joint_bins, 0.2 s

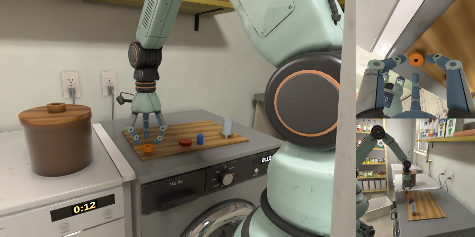R joints 14 25 111 3 37 86, 428 -113 64, 0 0 -100, -22 -98 1, 49, tips 0 -33 147, 28 16 146, -28 16 146. Torso joints 279. Base. Camera -49 359 328, 58 -77 -28, -79 -61 2

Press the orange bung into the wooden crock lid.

128 132 130 128 123 128 89 128 128 128 128 128 128 128 128 128 128 128 128 128
